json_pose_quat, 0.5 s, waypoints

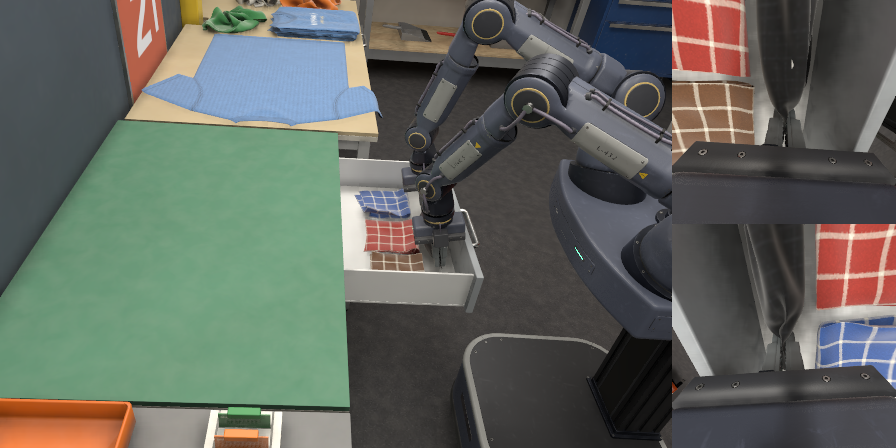R 394 -308 639, -22 0 -97, 97 0 -22, 4. L 388 -102 640, -22 0 -98, -98 0 22, 3. Base. Camera 677 822 1443, -4 -79 -61, -100 -1 7
{"right": {"position": [0.394, -0.308, 0.639], "rotation": [0.080, -0.703, -0.703, 0.078], "gripper": 0.004}, "left": {"position": [0.388, -0.102, 0.640], "rotation": [0.078, 0.702, -0.703, -0.079], "gripper": 0.003}, "base": [0.000, 0.000, 0.000]}

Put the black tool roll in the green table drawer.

{"right": {"position": [0.395, -0.308, 0.633], "rotation": [0.078, -0.703, -0.703, 0.076]}, "left": {"position": [0.389, -0.102, 0.634], "rotation": [0.075, 0.702, -0.704, -0.076], "gripper": 0.000}}
